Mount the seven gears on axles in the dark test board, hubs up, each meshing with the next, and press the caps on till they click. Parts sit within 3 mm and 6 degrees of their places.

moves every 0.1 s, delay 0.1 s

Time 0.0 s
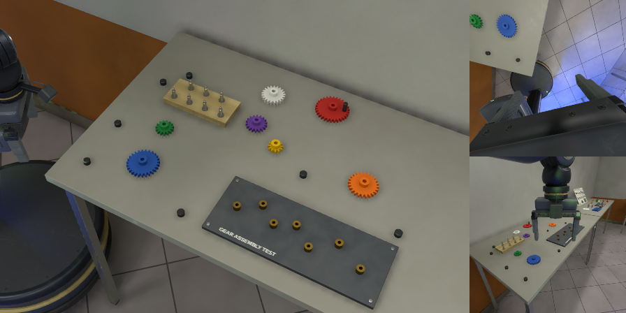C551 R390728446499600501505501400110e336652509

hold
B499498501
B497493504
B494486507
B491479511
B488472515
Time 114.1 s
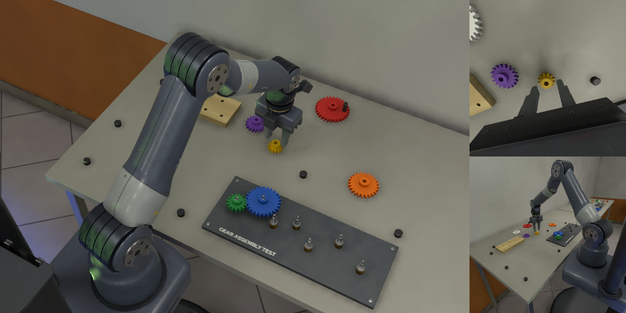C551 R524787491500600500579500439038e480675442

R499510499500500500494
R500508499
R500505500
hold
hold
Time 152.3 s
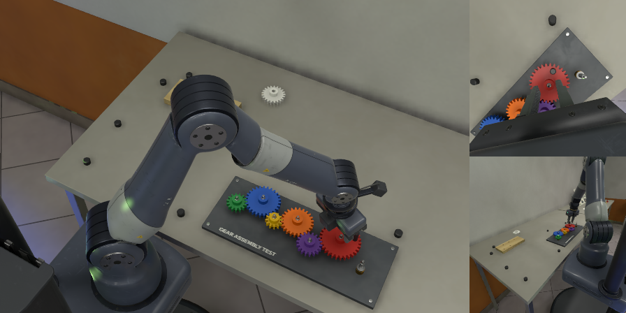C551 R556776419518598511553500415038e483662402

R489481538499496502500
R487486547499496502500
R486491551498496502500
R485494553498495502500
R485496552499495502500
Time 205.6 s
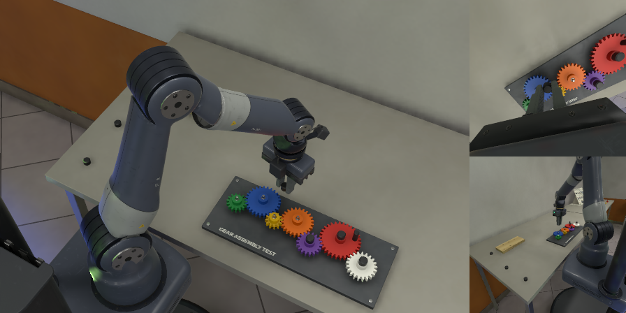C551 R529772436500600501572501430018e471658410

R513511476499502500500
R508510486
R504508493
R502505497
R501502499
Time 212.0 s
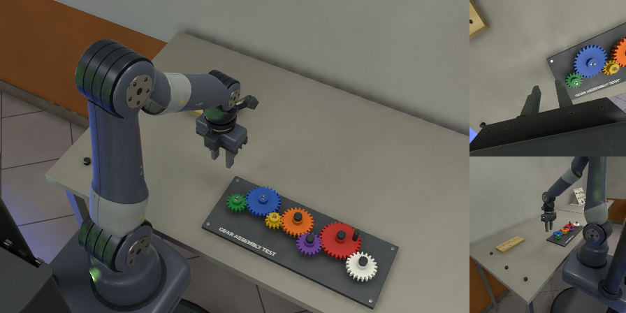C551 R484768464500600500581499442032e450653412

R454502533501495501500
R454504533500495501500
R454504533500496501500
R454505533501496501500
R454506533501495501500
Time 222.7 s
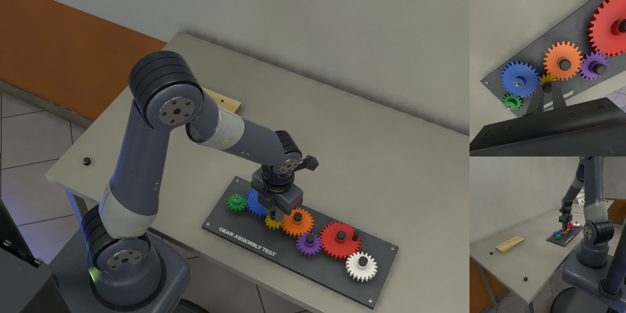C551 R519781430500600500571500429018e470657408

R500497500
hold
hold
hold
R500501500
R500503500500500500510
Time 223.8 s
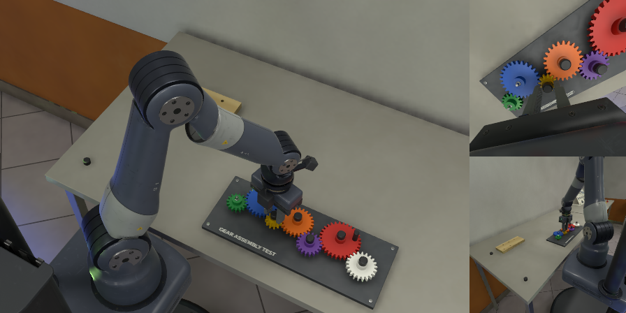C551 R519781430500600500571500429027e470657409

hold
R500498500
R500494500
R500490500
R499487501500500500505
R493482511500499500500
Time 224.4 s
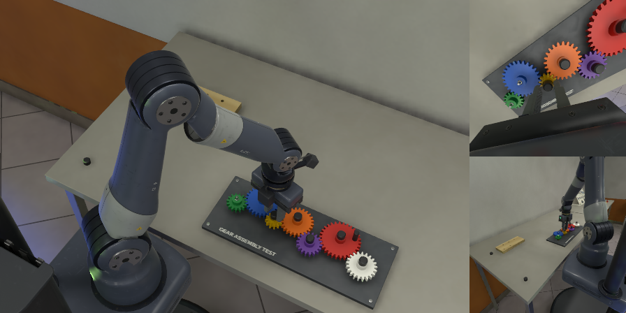C551 R519778430500600500571500429027e467656407

R485480523500498500500
R478483535500497500500
R473488543500496500500
R470491547500495500500
R470494548501495501500
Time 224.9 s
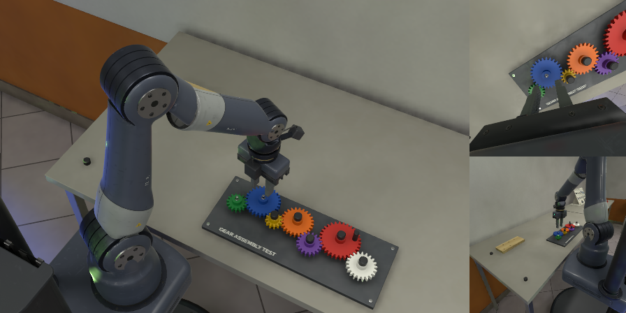C551 R509770447501600499574499433032e458654411

R470497548501496501500
R470498548501496501500
R469499548501495501500
R470500548501495500500
R470501549500496500500
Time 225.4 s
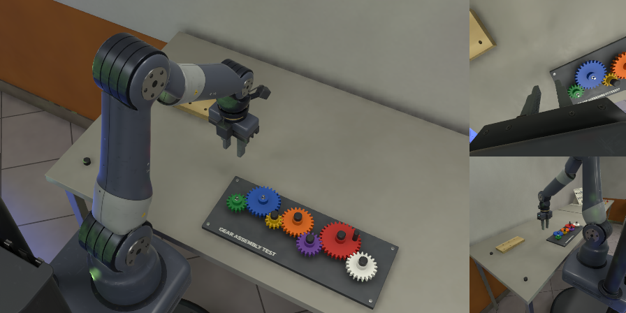C551 R491768476501600500581499441032e456656421

R470502548500496501500
R471503548501495501500
R471503547501495501500
R470504548501496501500
R471505547501496500500
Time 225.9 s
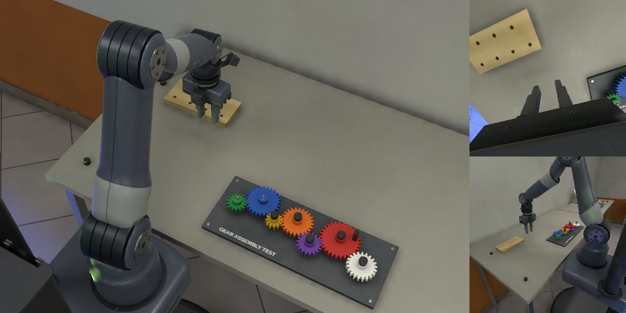C551 R476770503500600500585500447032e453662437

R471506547501496500500
R470507547500495500500
R471508546500495501500
R471510546501496501500
R472512545501496500500
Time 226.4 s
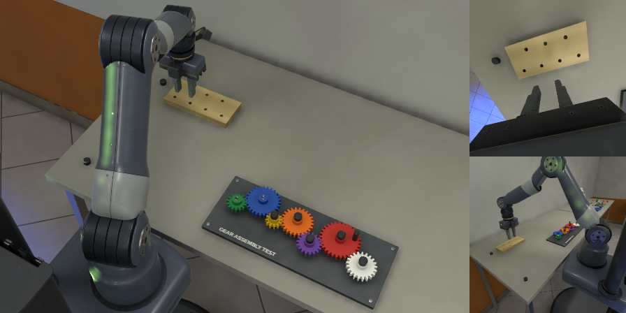C551 R460774529500600499589500455032e449674456

R472513545501496500500
R474516541501496500500
R478518535501496500500
R484519527
R489518518501499501500
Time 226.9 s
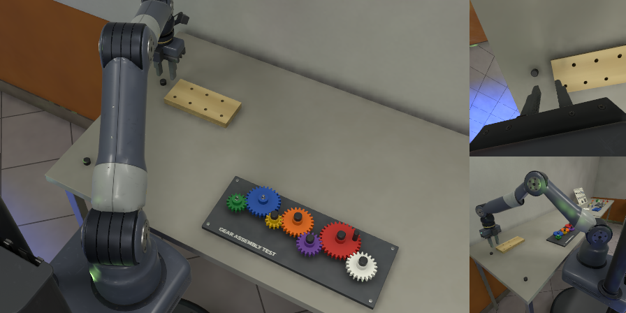C551 R448782549501600500592499461032e443693472

R494514509501499501500
R498509503
R500505501
R500503500
hold
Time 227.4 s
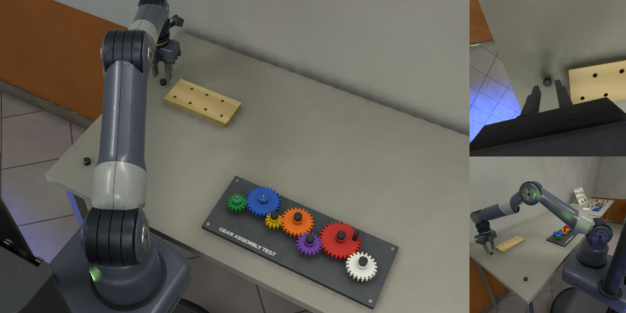C551 R446789553500600500592500462032e443698475

hold
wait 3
R501498498
hold
R501498498
hold
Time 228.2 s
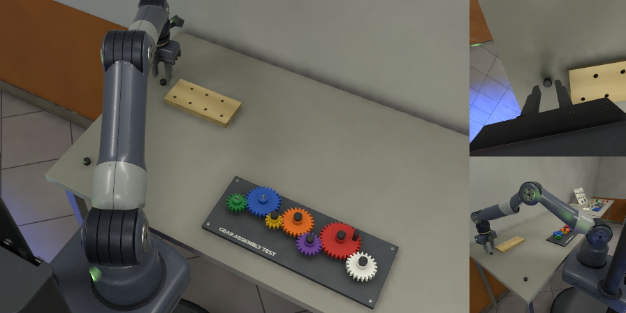C551 R446789553500600500592500461032e443697475

hold
R500502499
R500506499
R500509499
R500510499500500500494
R500508499
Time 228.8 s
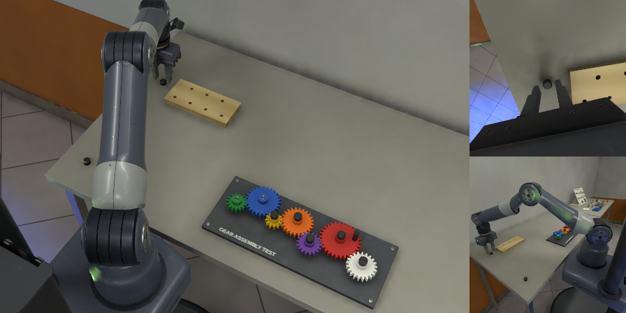C551 R446793553500600500592500461028e443699476

R501504499
R501501499
hold
R500499499500500500474
hold
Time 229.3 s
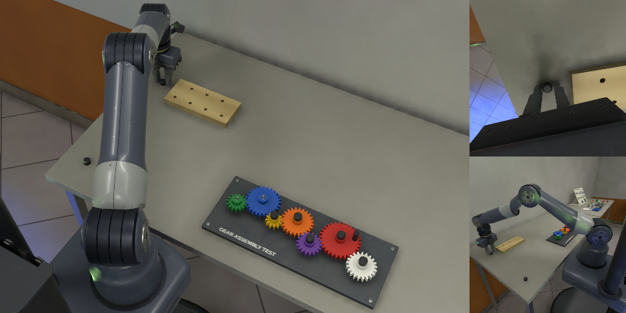C551 R446794553500600500592500461019e443700476

hold
hold
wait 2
R500495498
R501490498
R503483495
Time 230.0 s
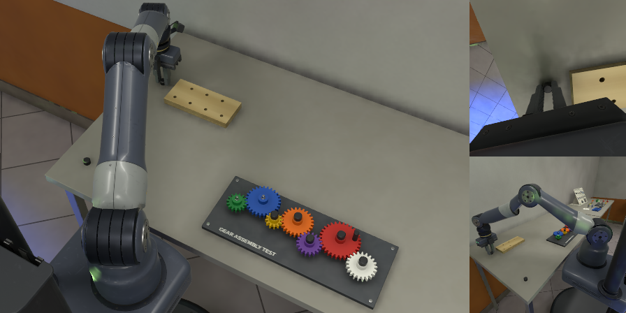C551 R446792553500600500592500461018e443699476

R506477490
R513474479500501500500
R520474468500502500500
R524477462500503500500
R526481458499503500500
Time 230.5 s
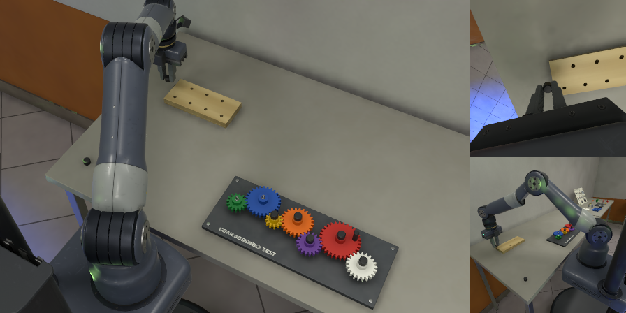C551 R454780541500600501591500459018e446683465

R528485457499503500500
R528487456500503500500
R528488455500503500500
R528490456499503500500
R528492456499503499500
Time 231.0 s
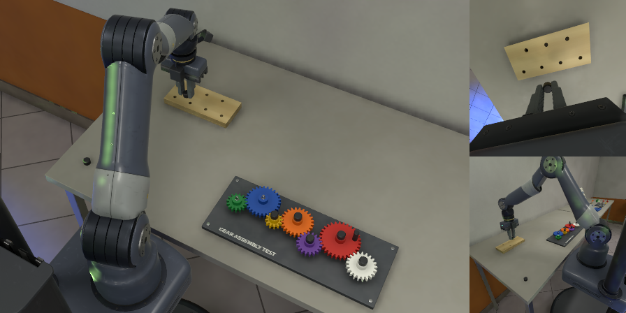C551 R468773517499600500589501454018e452668448

R528493456500503499500
R528494456500503500500
R529495455499503500500
R528496455499503500500
R528497455500503500500
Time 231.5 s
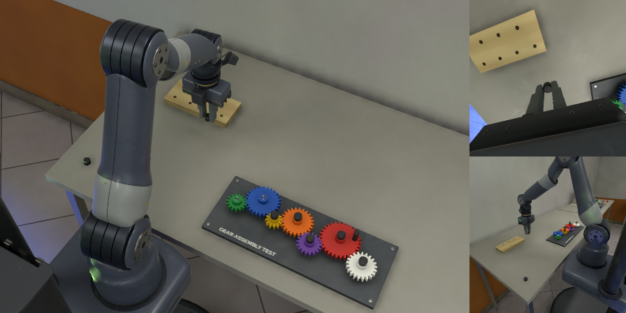C551 R483771493500600500586500449018e456660432

R529498455500503499500
R529499456499503499500
R529500455499503500500
R528501456500503500500
R528502456500503499500
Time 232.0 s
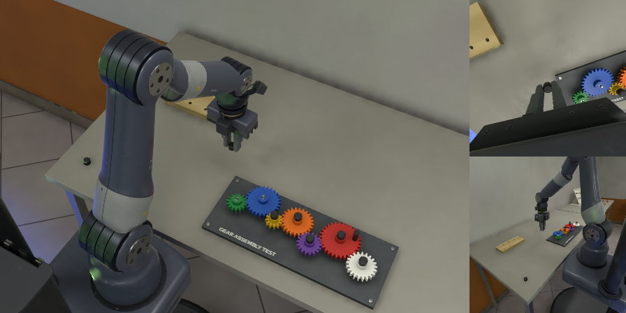C551 R498770468499600501583501444018e458656419

R528504456499503499500
R526506459499503499500
R524507463499503500500
R520508470
R515510478499501499500
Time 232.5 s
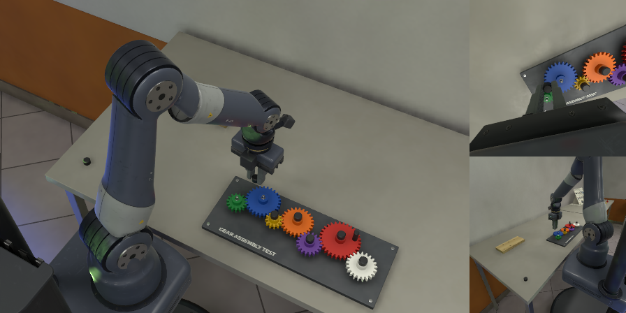C551 R511774447499600500580501440018e463655412

R509510486500501499500
R504508493500501500500
R502505497
R501502500
hold
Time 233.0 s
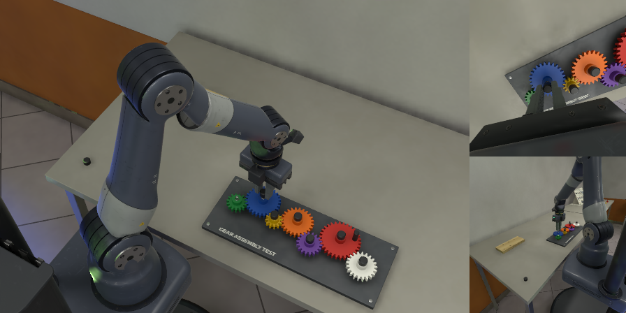C551 R513778443500600500579500439018e466656412

hold
hold
hold
hold
R499500500
hold
hold
R500500500
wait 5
R500501500
R500502500
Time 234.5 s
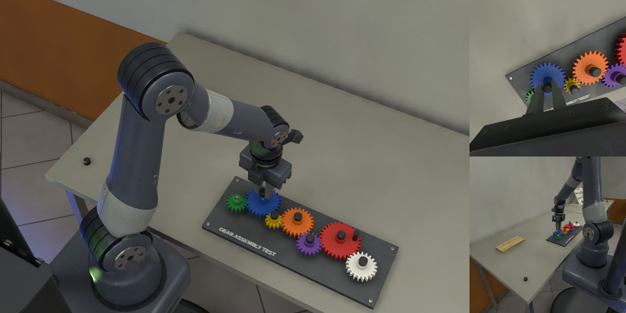C551 R513778444500600500579500439018e466656413

R500504499
R500505499
R500506500
R500505500
R500503500
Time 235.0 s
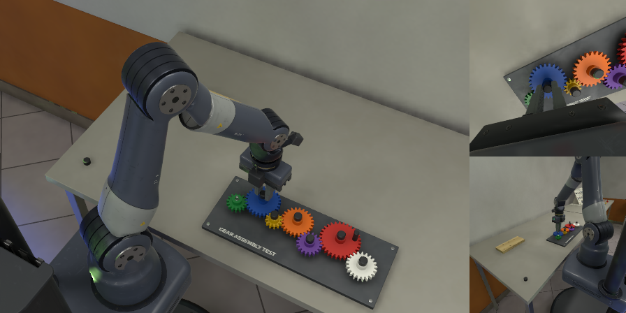C551 R513781444500600500579500439018e468657414

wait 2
R500503500
R500505500
R500507500
R500508500
hold
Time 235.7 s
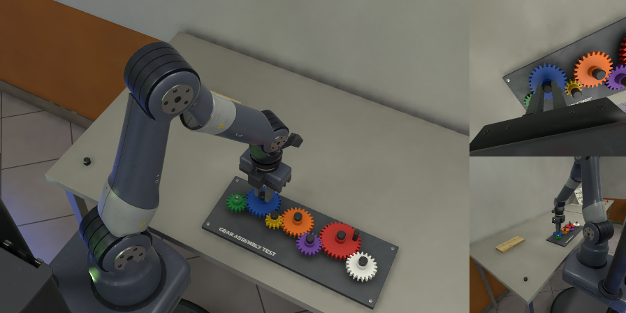C551 R513781444500600500579500439018e468657414

hold
R500504500
R500501500
R500498500
R500497500
R500497500
R500498500
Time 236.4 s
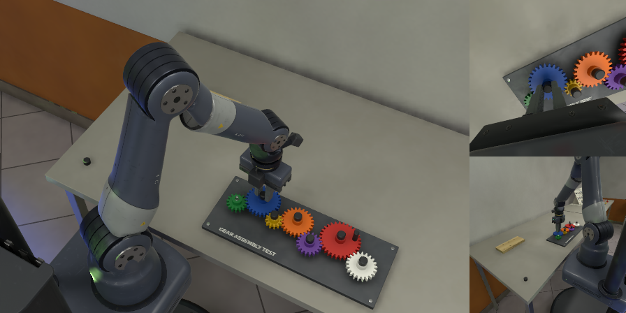C551 R513780444500600500579500439018e468657414

hold
hold
R500501500
R500503500500500500510
R500503500500500500509
hold
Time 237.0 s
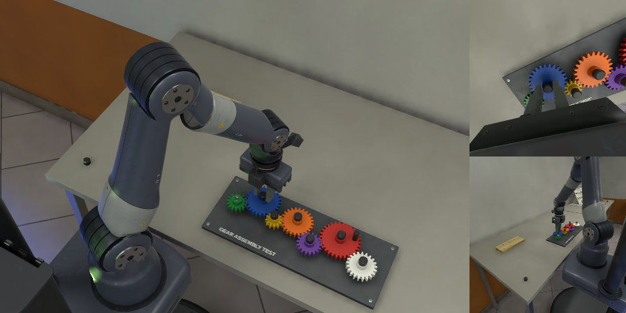C551 R513781444500600500579500439027e468657414

R499500499
hold
hold
hold
R500497500
R500494500
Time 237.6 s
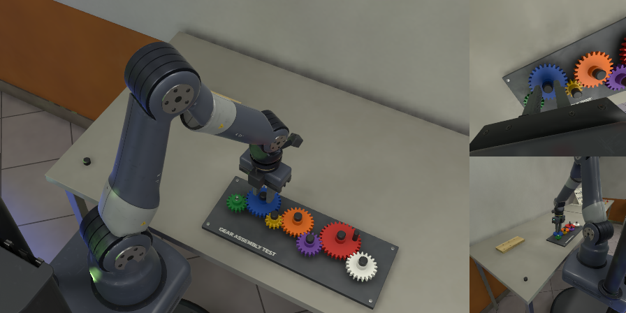C551 R513781444500600500579500439027e468657414

R500490500
R498486500500500500505
R487483503500499500500
R473481508500497500500
R460485512500496500500
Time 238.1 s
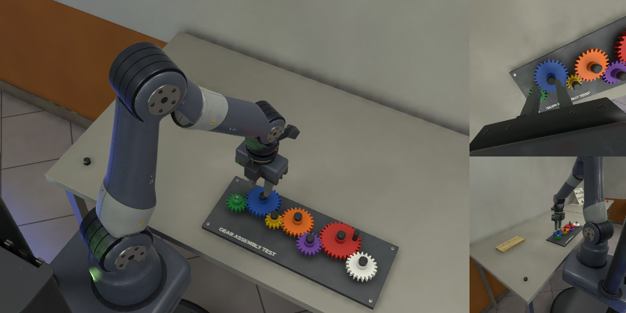C551 R505772446500600500581500441032e460654410

R451490515500495500500
R446493516501495500500
R447496516501495501500
R447498516500494501500
R445500516500494501500
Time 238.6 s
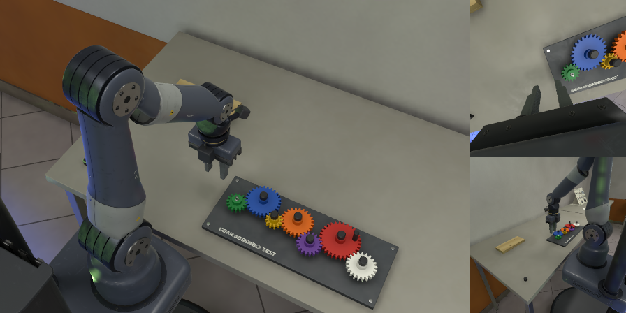C551 R477769456501600500587499450032e446651405

R445501516500495501500
R446502517500495501500
R446503517501495501500
R447504516501495501500
R447506516500494502500
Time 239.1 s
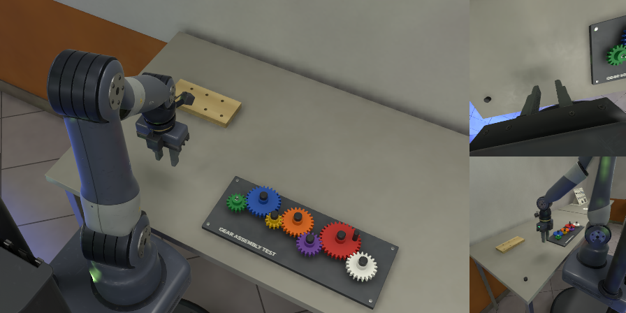C551 R451771464501600500590499457032e441651406

R446507517500494502500
R447508517500495501500
R446509516500495501500
R447512516500495501500
R449514516501495501500
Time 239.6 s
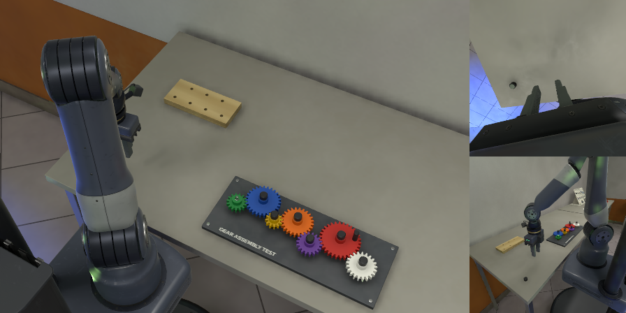C551 R422775474501600500594499467032e434654419

R454516515501495501500
R460518513500496501500
R469520510500497501500
R478520507500498501500
R488516504
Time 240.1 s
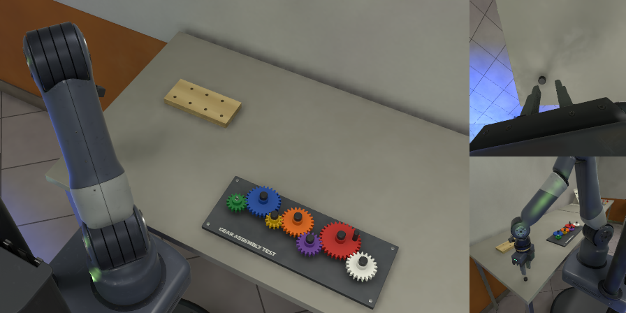C551 R403785480501600500596499473032e423660432

R495511502500499501500
R499506500
R500503500
hold
hold
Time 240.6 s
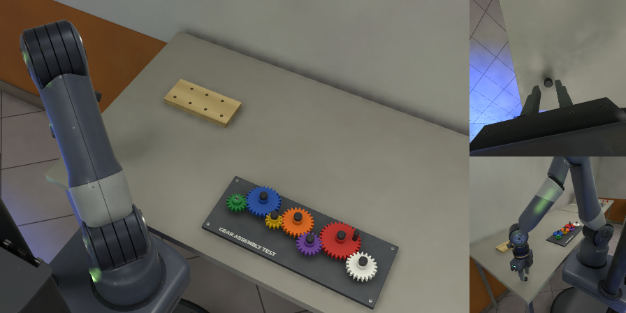C551 R401789481500600500597500474032e421662435

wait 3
R501499499
R502499499
hold
R501500499
hold
hold
R501503499
R501506499
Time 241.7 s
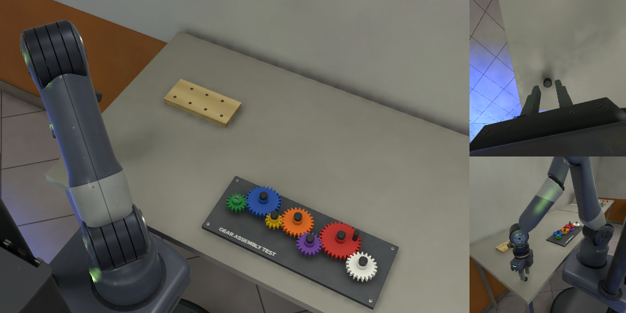C551 R402789481500600500597500474032e421662436

R501509500
R501510500501500500494
R501508499
R501505499
hold
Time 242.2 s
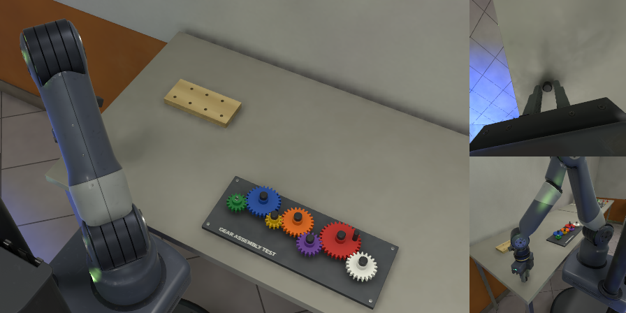C551 R402794481500600500597500474026e420664439

hold
R500500500500500500474
hold
hold
R501499499
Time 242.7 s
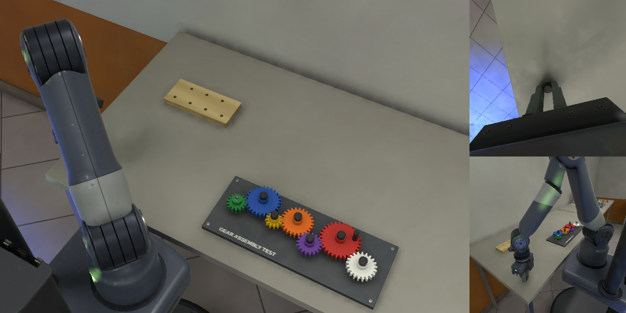C551 R402794481501600500597500474018e420664439

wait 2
R501496499
R502491499
R505483498500501501500
R512477495
R525473490500503500500
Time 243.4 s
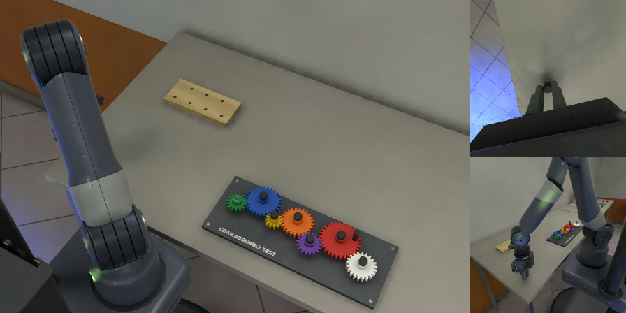C551 R403789480500600500596500474018e424660433

R537474486500505499500
R546478482500505499500
R550482481500506500500
R553485480499506500500
R553488480499506499500
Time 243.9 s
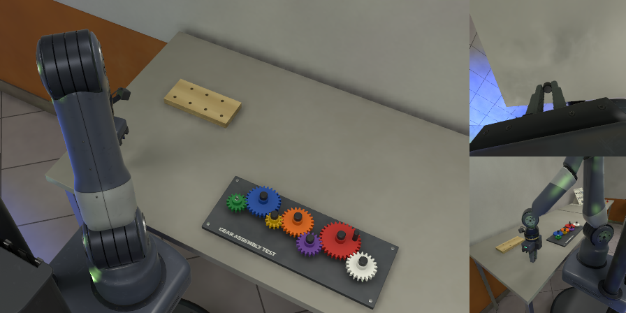C551 R425777471499600501594501465018e436653416

R553491480500506499500
R553492480500506499500
R554494480500506498500
R555495480500506498500
R554497480499506499500
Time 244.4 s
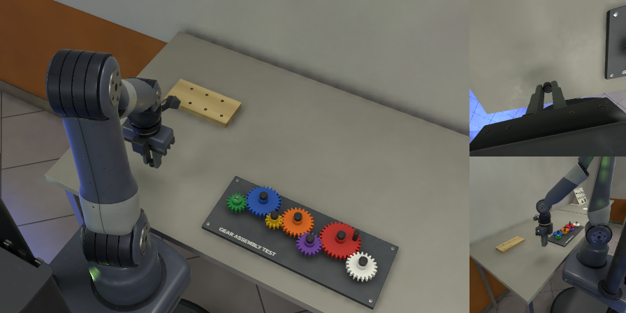C551 R454772460499600501589501454018e441651404

R554498480499506499500
R555500480499506499500
R554502481500506499500
R551504482500506499500
R545506483499505498500
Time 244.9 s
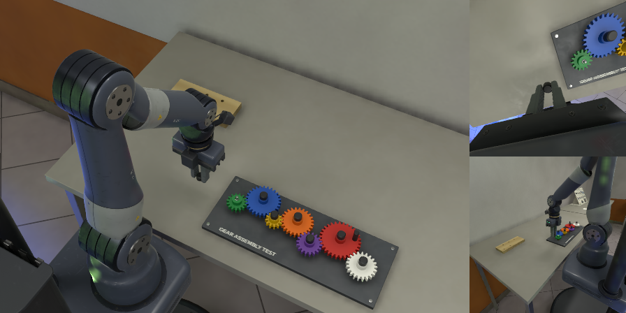C551 R484772448499600501583502444018e447651405

R537508486499504498500
R529510489499503499500
R519509494500502499500
R510508497
R504505499500501500500
